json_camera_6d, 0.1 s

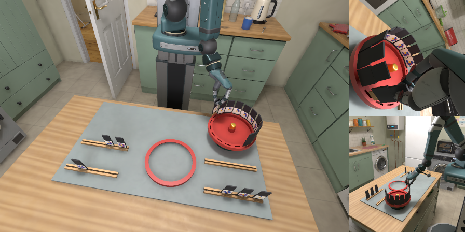R 194 -66 763, -20 85 48, 76 44 -47, 0, tips 16 38 124, 21 53 125, 4 52 125. Base. Camera 1479, 5 -69 -72
{"arm": {"position": [0.194, -0.066, 0.763], "rotation": [0.619, -0.275, 0.736, 0.761, 0.443, -0.475], "gripper": 0.000, "thumb": [0.016, 0.038, 0.124], "index": [0.021, 0.053, 0.125], "middle": [0.004, 0.052, 0.125]}, "base": [0.000, 0.000, 0.000]}

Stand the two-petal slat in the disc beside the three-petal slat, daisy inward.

{"arm": {"position": [0.200, -0.064, 0.766], "rotation": [0.582, -0.275, 0.765, 0.787, 0.428, -0.445], "gripper": 0.000, "thumb": [0.016, 0.046, 0.121], "index": [0.021, 0.049, 0.124], "middle": [0.004, 0.048, 0.123]}, "base": [0.000, 0.000, 0.000]}
